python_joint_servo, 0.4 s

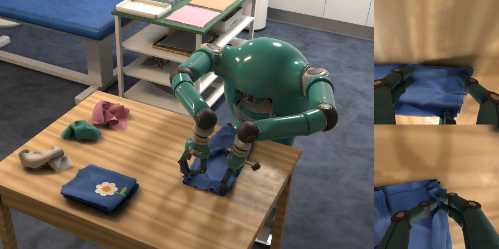R joints 133 30 -86 50 -87 94 -42, 665 -43 807, 9 -17 -98, -1 -98 17, 0, tips 0 -6 142, 12 8 144, -12 10 145. L joints 124 52 -79 70 -72 82 45, 631 87 800, -3 -24 -97, 100 -1 -3, 84, tips 0 51 146, 12 -50 146, -12 -49 146. Torso joints 275. Base. Camera 1997 579 1978, -75 -36 -55, -45 89 2
right.servo_j([2.314, 0.516, -1.506, 0.870, -1.525, 1.637, -0.729])
right.gripper.move(0.000)
right.move_thumb(0.000, -0.006, 0.142)
right.move_index(0.012, 0.008, 0.144)
right.move_middle(-0.012, 0.010, 0.145)
left.servo_j([2.171, 0.906, -1.380, 1.230, -1.255, 1.435, 0.793])
left.gripper.move(0.084)
left.move_thumb(0.000, 0.051, 0.146)
left.move_index(0.012, -0.050, 0.146)
left.move_middle(-0.012, -0.049, 0.146)
torso.move(0.275)
base.move(0.000, 0.000, 0.000)

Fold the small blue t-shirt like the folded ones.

right.servo_j([2.312, 0.510, -1.509, 0.864, -1.529, 1.635, -0.728])
right.move_thumb(0.000, 0.015, 0.129)
right.move_index(0.012, -0.010, 0.135)
right.move_middle(-0.012, -0.009, 0.136)
left.servo_j([2.167, 0.901, -1.381, 1.222, -1.253, 1.437, 0.788])
left.move_index(0.012, -0.049, 0.147)
left.move_middle(-0.012, -0.050, 0.146)
